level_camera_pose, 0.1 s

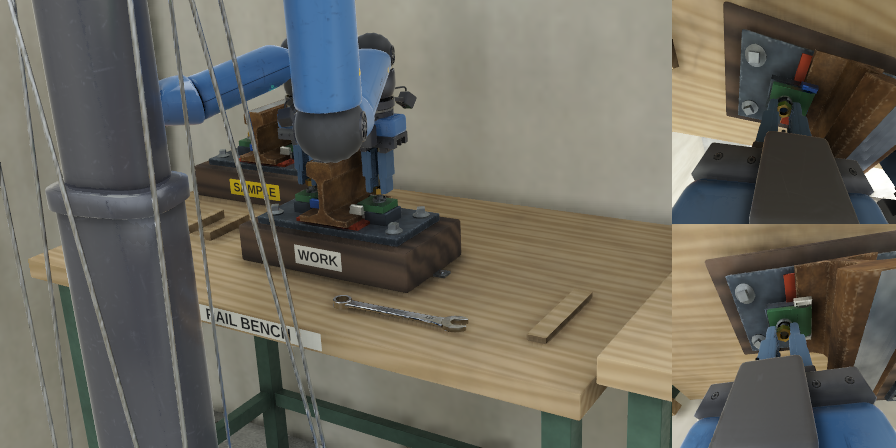R 39 482 1563, 0 100 0, -85 0 53, 18. L -83 484 1647, -1 100 0, 86 1 -52, 18. Base. Camera 631, -3 33 94, 100 8 0
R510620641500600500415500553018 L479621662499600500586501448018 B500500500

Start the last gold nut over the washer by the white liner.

R510621641500600500415500553012 L480621662499600500586501448012
